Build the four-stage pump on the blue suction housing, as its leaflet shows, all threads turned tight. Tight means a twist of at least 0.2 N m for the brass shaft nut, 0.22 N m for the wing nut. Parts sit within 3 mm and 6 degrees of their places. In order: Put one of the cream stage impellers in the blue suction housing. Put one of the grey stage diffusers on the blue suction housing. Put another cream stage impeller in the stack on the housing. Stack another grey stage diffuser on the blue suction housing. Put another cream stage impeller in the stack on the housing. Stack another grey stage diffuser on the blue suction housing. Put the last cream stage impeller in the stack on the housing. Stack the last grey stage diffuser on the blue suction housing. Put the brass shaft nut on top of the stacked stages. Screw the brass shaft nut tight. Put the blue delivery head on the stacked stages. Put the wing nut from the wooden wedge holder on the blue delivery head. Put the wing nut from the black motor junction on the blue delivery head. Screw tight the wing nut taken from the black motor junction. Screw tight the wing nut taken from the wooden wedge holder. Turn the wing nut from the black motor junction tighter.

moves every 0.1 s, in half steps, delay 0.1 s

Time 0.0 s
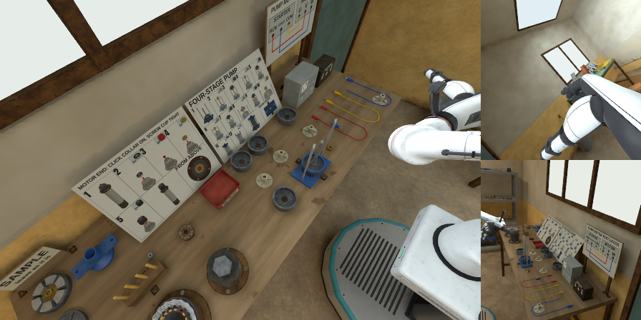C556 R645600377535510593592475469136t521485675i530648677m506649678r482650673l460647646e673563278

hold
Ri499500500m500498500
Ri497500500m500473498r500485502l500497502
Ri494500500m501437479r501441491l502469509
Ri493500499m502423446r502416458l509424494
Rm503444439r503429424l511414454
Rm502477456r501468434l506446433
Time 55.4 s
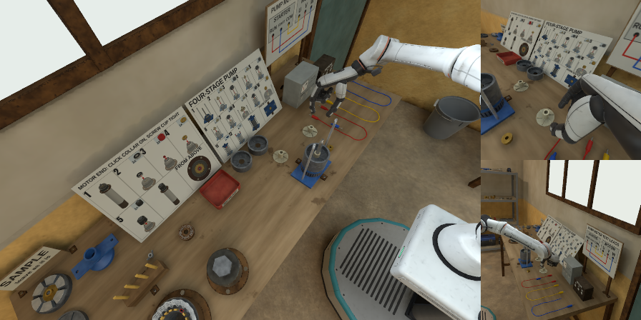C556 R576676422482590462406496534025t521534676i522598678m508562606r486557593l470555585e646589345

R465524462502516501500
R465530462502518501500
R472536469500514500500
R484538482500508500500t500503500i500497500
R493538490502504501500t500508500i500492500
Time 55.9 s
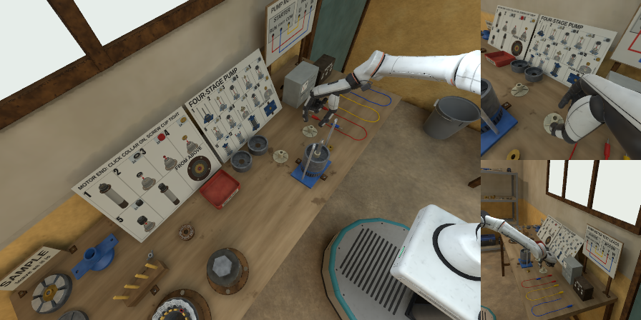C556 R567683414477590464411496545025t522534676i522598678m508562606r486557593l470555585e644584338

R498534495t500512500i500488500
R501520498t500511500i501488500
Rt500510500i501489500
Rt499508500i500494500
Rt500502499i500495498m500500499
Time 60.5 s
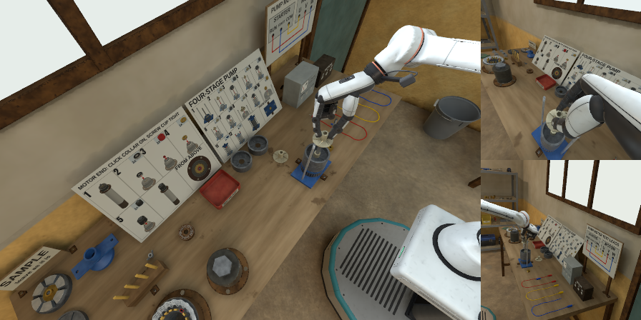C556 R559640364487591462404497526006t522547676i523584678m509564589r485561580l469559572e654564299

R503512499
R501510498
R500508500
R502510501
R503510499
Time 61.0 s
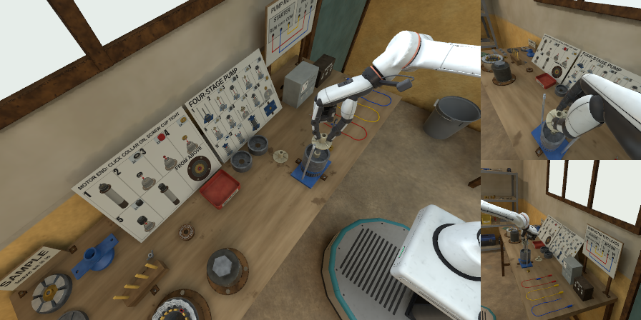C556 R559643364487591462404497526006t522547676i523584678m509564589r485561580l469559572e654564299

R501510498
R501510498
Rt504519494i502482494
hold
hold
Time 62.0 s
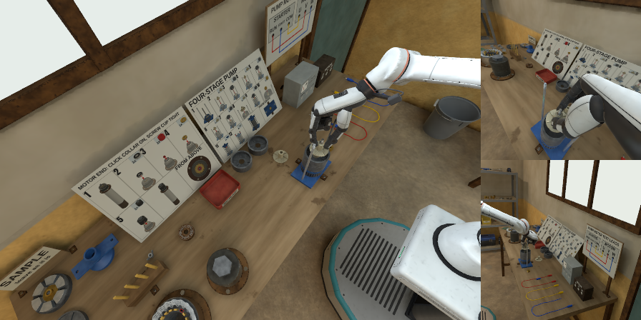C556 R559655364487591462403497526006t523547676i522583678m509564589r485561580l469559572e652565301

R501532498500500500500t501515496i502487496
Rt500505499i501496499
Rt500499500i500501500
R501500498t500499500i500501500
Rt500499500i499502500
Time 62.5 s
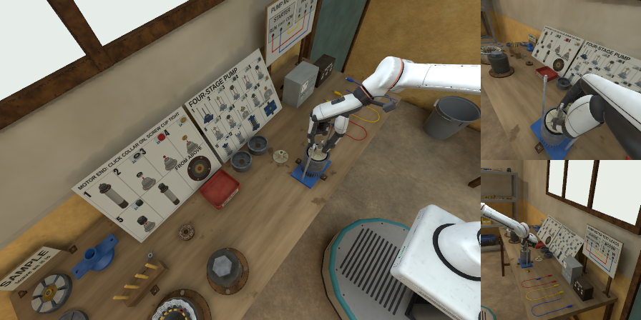C556 R559660364487591461403497526008t523545677i523584678m509564589r485561580l469559572e651565303

R503498499t500498500i499502500
Rt500495500i499508500m500499502r500499502l500499502
Rt499492500i499509500m500500503r500500505
Rt499495500m500498510r500497508l501497507
R500498500t499498500m500499506r500499504l501499504
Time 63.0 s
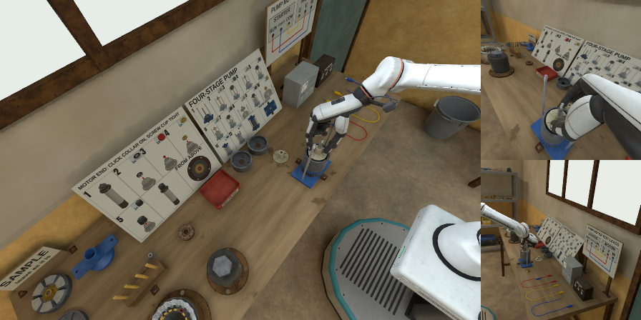C556 R559660364487591462403497526019t523538677i521593678m509563591r485561583l468558574e651565303

Ri500501500m500499510r501496506l501498508
R501484498t499501500m499500507r500498506
R503462499m499500507r500499506l501499505
R503434499r500500503
R501414498r500500502l501500501
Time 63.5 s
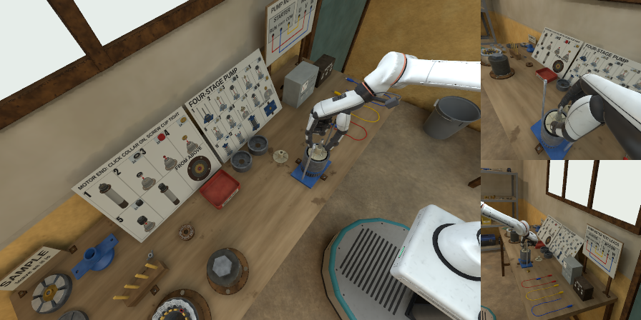C556 R559655364487591462403497526019t522538677i522596678m509561604r486557592l469555584e652565302

R489410499500506500500t500494500i500505500m500501501r500500501
R469418501502516501500t500489500i500510500
R451442501502526501500t500484500i500515500m500500501
R437472502504532502500t500483500i500517500
R433494502505534503500t500482500i500517500
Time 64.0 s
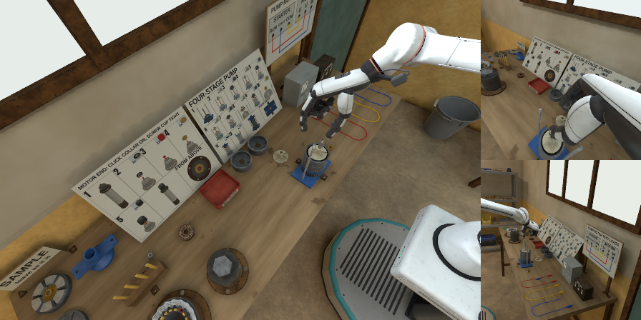C556 R550635365482592465408497540039t521525677i522608678m509562605r486557594l470555584e655564296

R431498501505536503500t500482500i500517500
R431498501507538503500t500486500i500513500
R431502501507538503500
R434506500507536503500
R440512501507532503500
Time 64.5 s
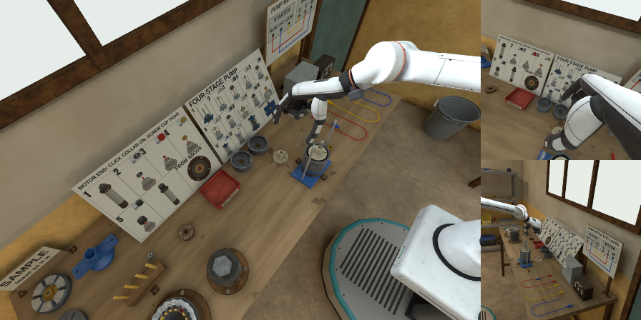C556 R531636366472593476426495567071t521503677i522629678m509562606r486557594l470555584e653564294

R443518500507532503500
R449524500505530503500
R453530498505526503500
R454536498505526503500
R456542499506526501500
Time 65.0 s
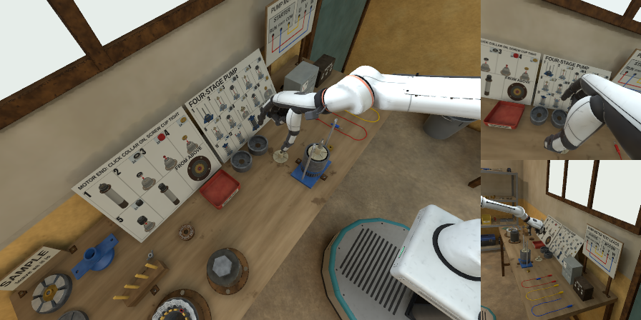C556 R516643367467594489447491584072t521503677i522630678m509562606r486557594l470555584e646565295

R456548499504528500500
R456560499504528500500
R454572498504530500500
R454582498504532500500
R453588500507532499500
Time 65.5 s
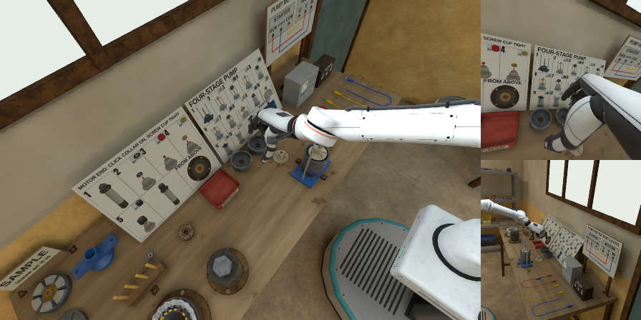C556 R504658368466594501471489595072t521503677i522630678m509562606r486557594l470555584e632569298

R462582502505528498500
R470568499504522500500
R483542499504514500500
R496518500502506501500
hold
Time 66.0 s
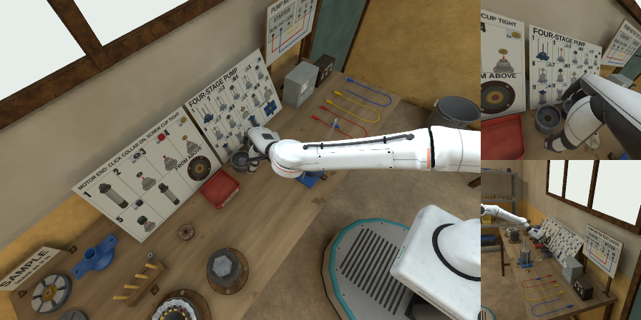C556 R495675369468594511491485598072t521503677i522630678m509562606r486557594l470555584e615579300

R504498500500500500500
hold
hold
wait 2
R505500503
hold
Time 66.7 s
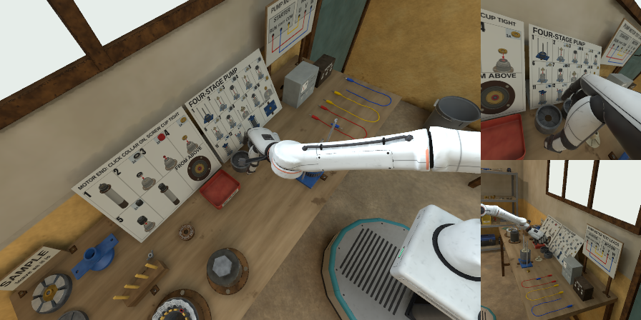C556 R496675369468594511491485598072t521503677i522630678m509562606r486557594l470555584e614579300

hold
hold
R489516510500506500500
R473534520500512500500
R473550520500512500500
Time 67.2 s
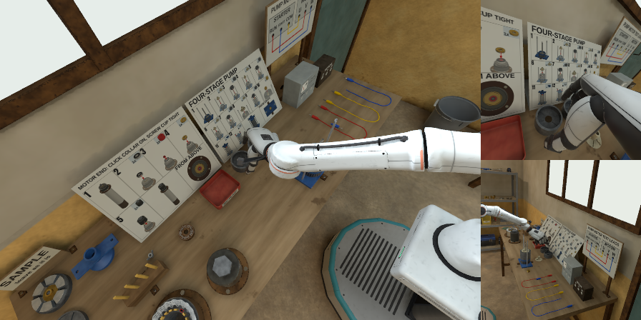C556 R494678371469594512494485599072t521503677i522630678m509562606r486557594l470555584e613580300

R480548515500510500500t500502500i500499500
R491546509t500508500i500494500
R498540504t500511500i500490500
R502526501t500511500i500490500
Rt500510500i500490500
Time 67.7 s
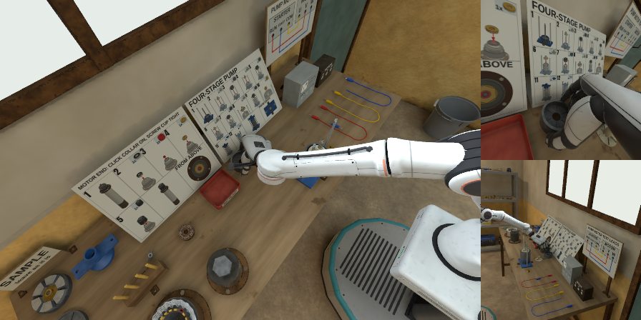C556 R490691374470594514500486599059t521511677i522622678m509562606r486557594l470555584e603589303

Rt500502500i500497500
Rt501514499i501485499m500500496r500501497l500501497
Rt502526498i502473498m500499495r500500496l501500496
Rt502531497i503469497r500500496l501501496
Rt502533496i503467496m500500495r500500496l501501496
Rm500500495r500500496
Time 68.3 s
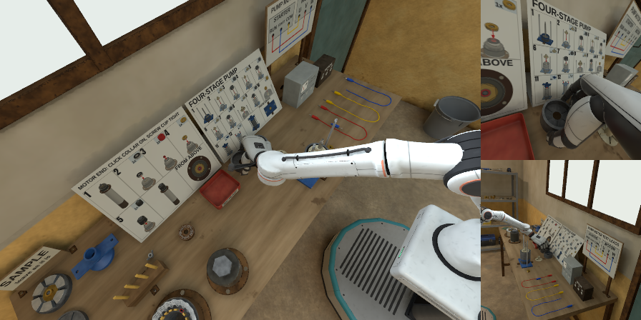C556 R490691374470594514499486599055t521514677i522620678m509561601r486557590l470556581e602590303

R503498499502502501500r500501496l500501497
Rm500500496r500501496l500501497
Rm501500496r500501496l500501497
R504492502
R506472501m500501496r499501497l500501497
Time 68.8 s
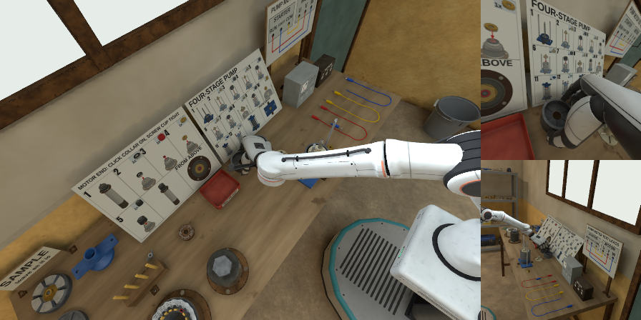C556 R490691373470594514500485599055t521514677i522620678m509561594r486558584l470558576e602590303

R509444500
R521410497
R533392496500502500500m500502498r500502498
R537386495
R537390495500502500500
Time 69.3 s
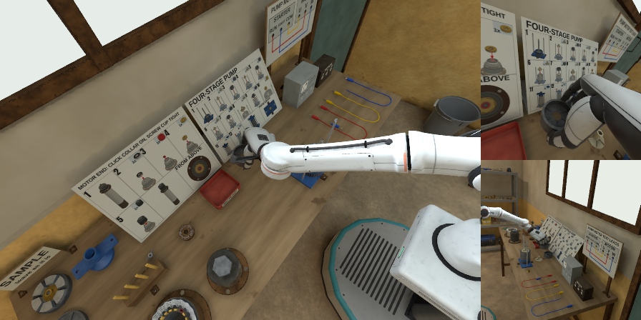C556 R494675373470594515501485599056t521514677i522619678m509563590r486559580l469559573e610583301

R539392496500504500500
R540394495
R540394495498502499500
R545394494498502499500
R556400493500504500500
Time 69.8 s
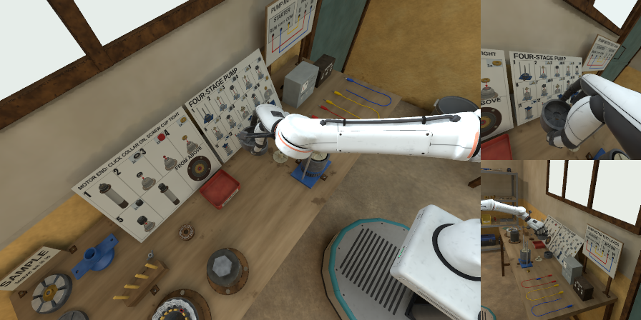C556 R503648371470594515503485599056t521514677i522619678m509564589r486560580l469559573e623573297

R570408491500506500500
R585426489500506500500
R595444487499506497500
R603462487499508497500t504533495i502467495r499501499
R608476487498508499500
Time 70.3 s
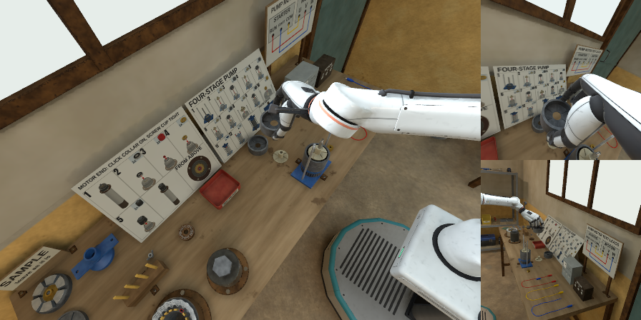C556 R522627369470594517508485599056t521514677i522619678m509564589r486560580l469559573e642565291

R611490486498508499500
R611496486499510497500
R607506484499510497500
R599520487499508497500
R566554491499506497500
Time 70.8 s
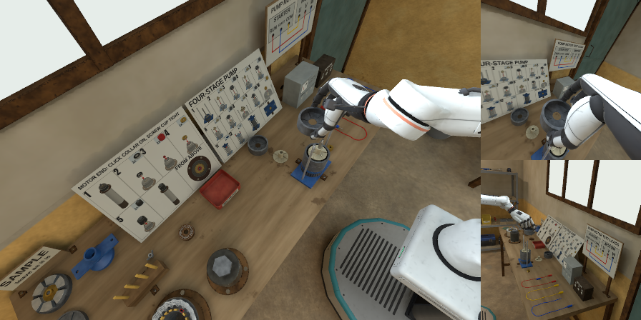C556 R551625364471594519516485598056t522514677i521619678m509564589r485561579l469559572e666562282

R528588498499506497500
R506604501
R500596500
R503572499
R503552499
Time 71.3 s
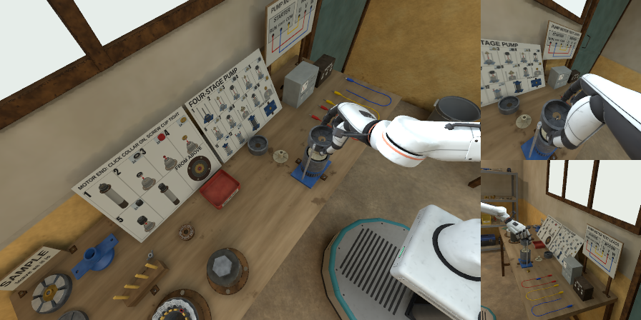C556 R560647364473594520519485597057t522514677i521619678m509564589r485561579l469559572e668562282

R503526499
hold
hold
hold
Rt501534496i503468496
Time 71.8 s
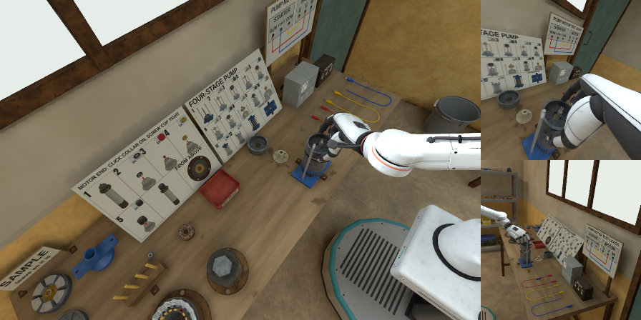C556 R560655363473594520519485597057t522514677i521619678m509564589r485561579l469559572e666562283

R507498499
R511500501498500499500
R509502500
R504506500
R501508498
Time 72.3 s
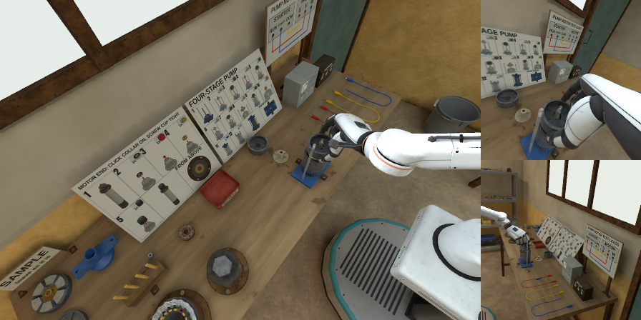C556 R561656363473595519519486597057t520513677i521619678m509564589r485561579l469559572e666562282

R500508500
R503506499
R503506499
R503506499
R503508499
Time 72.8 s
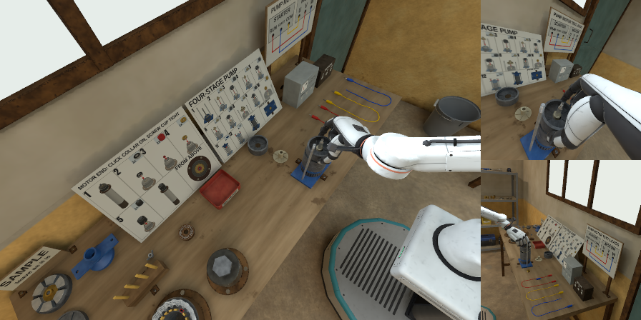C556 R561659363473595519519486597057t520513677i521619678m509564589r485561579l469559572e665562283

R502508501
R502508501
R503510499
R503496499
hold
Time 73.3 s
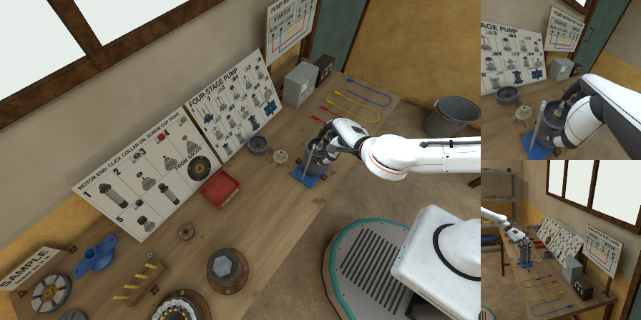C556 R561660363473595518519486597056t522514677i521619678m509564589r485561579l469559572e664562283

hold
hold
hold
hold
R503490499
R503482499
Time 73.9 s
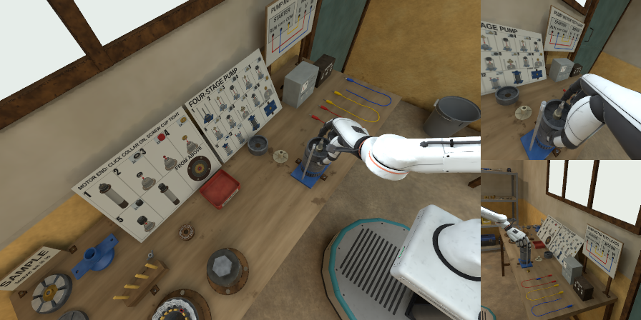C556 R561660363473595519519486597056t521514677i521619678m509564589r485561579l469559572e664562283

hold
hold
hold
hold
hold
R502494501499500502500
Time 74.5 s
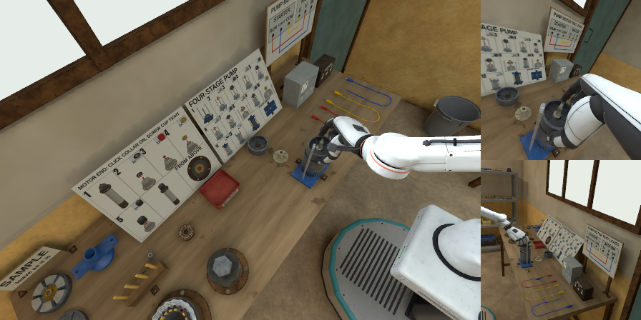C556 R561658363473595519519486597056t521514677i521619678m509564589r485561579l469559572e665562283

R501494503500500504500
R503498504500500504500
R504504502
R503506499
R503506499
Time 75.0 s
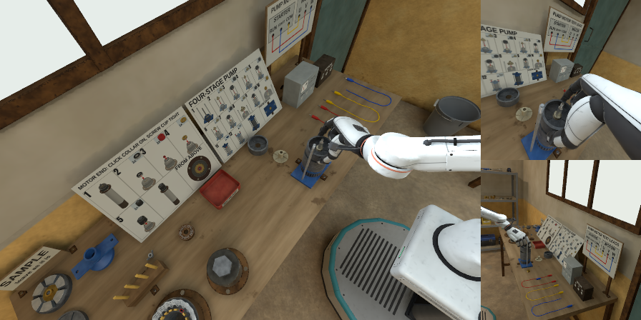C556 R561659364471594518519487597056t520514677i521619678m509564589r485561579l469559572e665562283

R503506499t504533496
R502508501
R503506499
hold
hold
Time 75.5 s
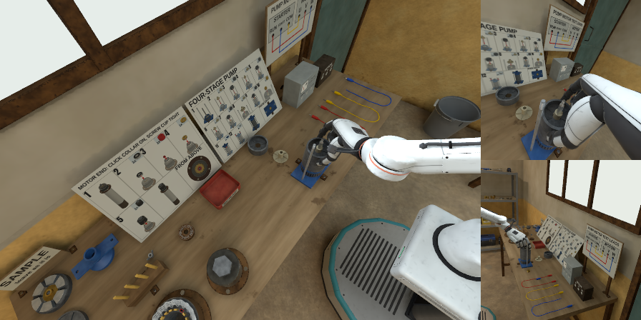C556 R561662364471594519519487597057t521514677i521619678m509564589r485561579l469559572e664562283

hold
R500500500t501517499i501484499
Rt499500500i500499500
R502498501t500499500i500501500
R502496501t500499500i500501500
Rt500499500i500502500
R502490501t500498500i500502500
R503472499t500494500i500506500m500498506r500498505l501498503
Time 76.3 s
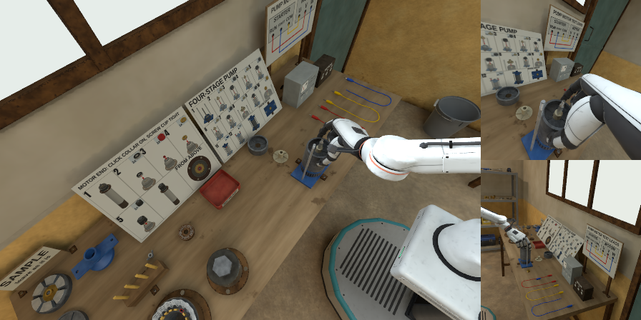C556 R561661364471594519519487597061t521511677i521622678m509564589r485561579l469559572e664562283

R503450499t500495500i500504500m500497510l501496505
R502428501t500497500m500497511r501496506l500499506
R501412503498498499500t500503500i500497500m500500511r500498511l501499509
R498412510497490501500t500509500i500491500r500499509
R492426518497480501500t500511500i500488500l501499505
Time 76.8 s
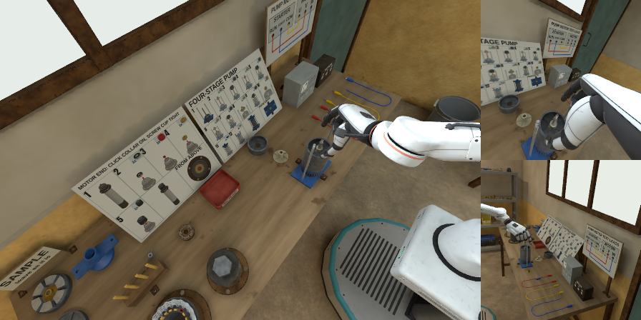C556 R561644364471594518518487598064t521508677i521624678m509561603r486556590l469556582e670563281

R486456525496472500500t500511500i500488500
R483484527495468502500t500510500i500488500
R482498529494466504500t500509500i500488500
R482500529494466504500t500509500i500489500
R482498529496466505500t500510500i500494500
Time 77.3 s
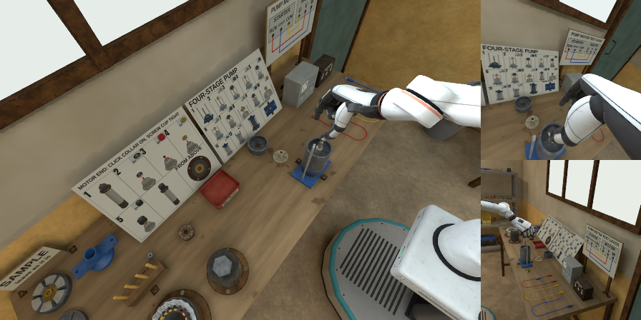C556 R556637370467594503490493599038t521524677i521605678m509562605r486557594l470556585e671563279

R484500530496466505500t500501499
R484504530496468503500t501511498i502487498m500500498r500501498l501500498
R484510530495468502500t500503500i500498500m500500501r500500501l501500500
R482518529495466502500t501507499i501493498m500500499r500500499l500500499
R482528529494466504500t500499501i499505501m500500502r500500501l500500501
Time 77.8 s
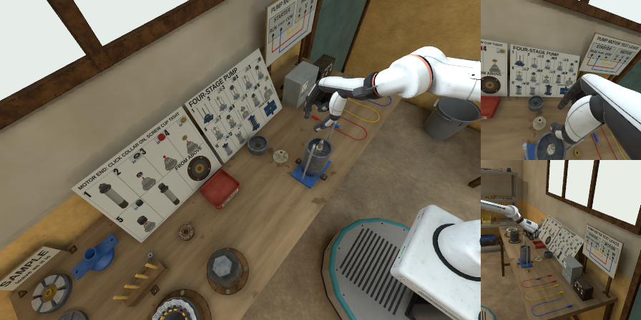C556 R550638377468594487459498591023t522534676i522595678m509562605r486557593l470556584e663562284

R481538526494466504500
R482546525495468502500
R483556523493468501500
R484566521493466501500
R484576521493466501500
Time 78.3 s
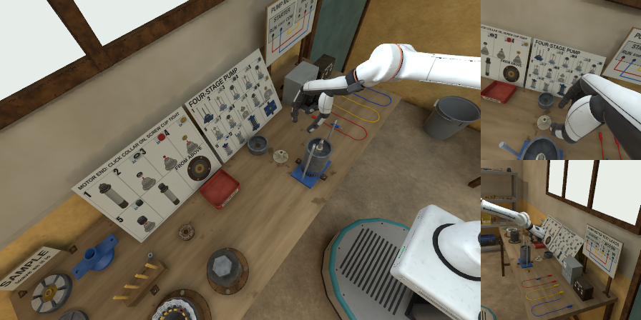C556 R545649383474592472432503573025t522534677i522598678m509562606r486557593l470556585e651564299

R484582519493468501500
R484590519492468498500
R486588516494470499500
R488574512496476500500
R492556507496482500500
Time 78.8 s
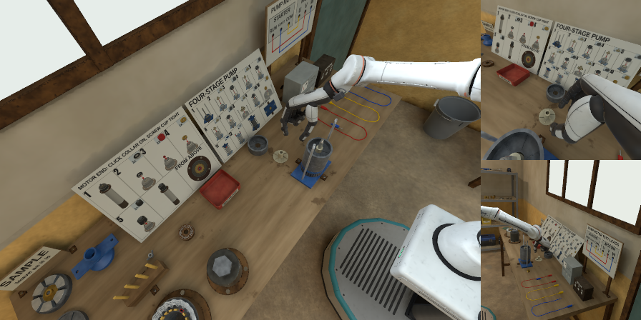C556 R541671387485591460413507549025t522534677i522598678m509562606r486557594l470556585e638574319

R496528503
R500508500500498500500
hold
hold
hold
hold
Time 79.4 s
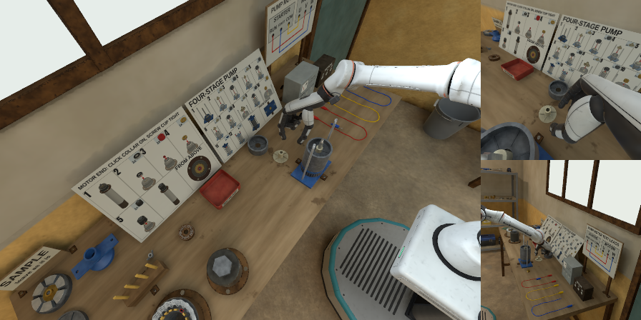C556 R540676388488590458410508543025t522534677i522598678m509562606r486557594l470556585e634579326

hold
R502498496
hold
R501498498
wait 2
R487508490
R472516480
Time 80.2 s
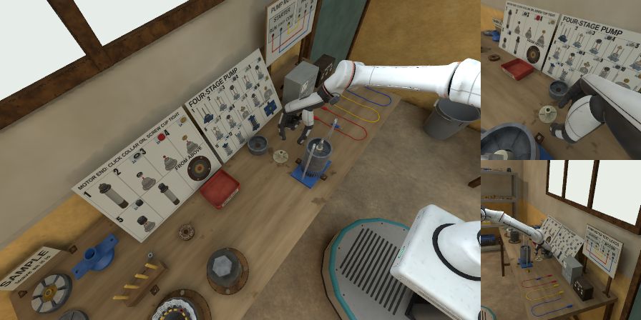C556 R540676388488590458410508543025t522534677i522598678m509562606r486557594l470556585e634579326

R461526471
R459530470
R470536475
R484536486t500504500i500497500
R495536496t500509500i500491500
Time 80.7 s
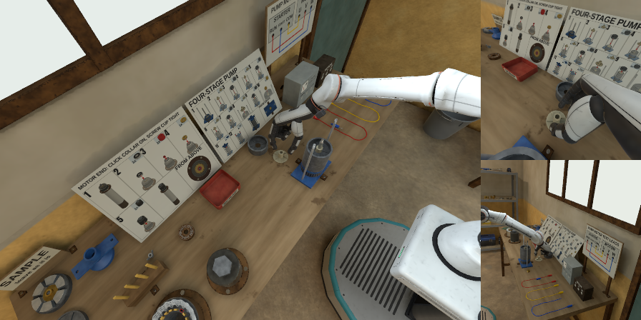C556 R531685381489590458410509543025t522534677i522598678m509562606r486557594l470556585e629581326

R499534497t500513500i500487500
R501518498t500512500i501487500
R501504498t500511500i501493500
R502498501502502501500t500499500i500498500
Rt500505498i501491497m500500498r500500499l500500499
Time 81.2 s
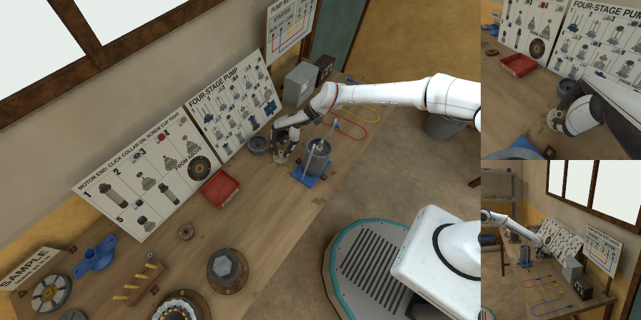C556 R530691381488590458410508543006t522547678i522586679m509562606r486557594l470556585e628583327

Rt501513495i502483494m500499495r500500496l501500496
R501498498t502520493i503480492
Ri503481493m500500495r500500496l501501496
Rt501520494m500500495r500500496l501501496
Ri503481494r500501496
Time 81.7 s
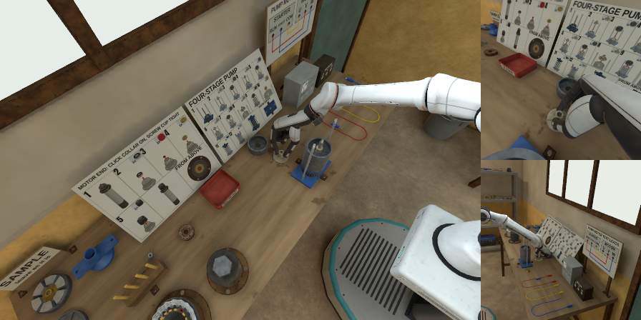C556 R530691381488590459410508544004t522547676i522584678m509561600r486557589l470556580e628582327

Rm500500496r500501496l500501497
R503494499t502520494m500500496r500501496l500501497
R504472497
R506444496500498500500m500500496r500501496l500501497
R511414494500496500500t502519494m500500496l500501497
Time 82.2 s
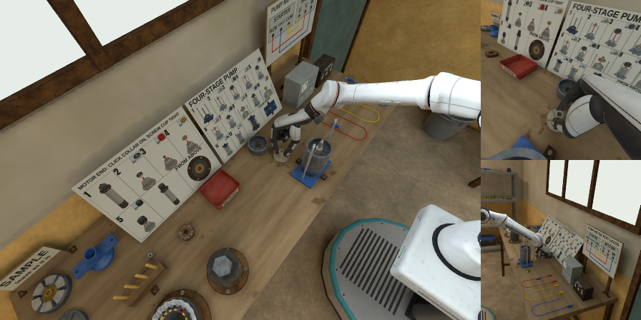C556 R530687381488590459410508544004t521547676i522584678m510562594r486558583l470558575e628582326

R518398491500494500500
R520390490500492500500m500501497r499502498l500501499
R520388490498492499500
R520388490498492499500m499502498r499502499
R521390488498490499500
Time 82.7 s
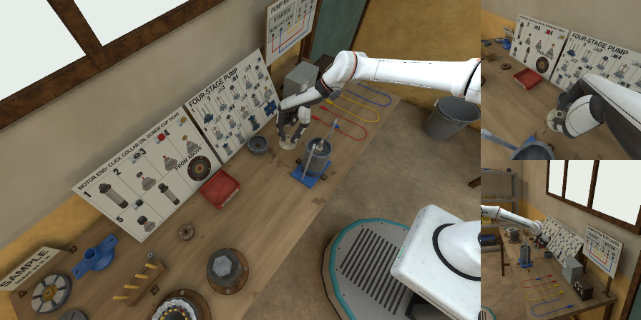C556 R535660378489590458408507539005t521547676i522584678m510563589r486560580l469560572e635575319

R525392485498490499500
R533402482499486497500
R556430469499476497500
R575464458498468499500
R580484456496464498500
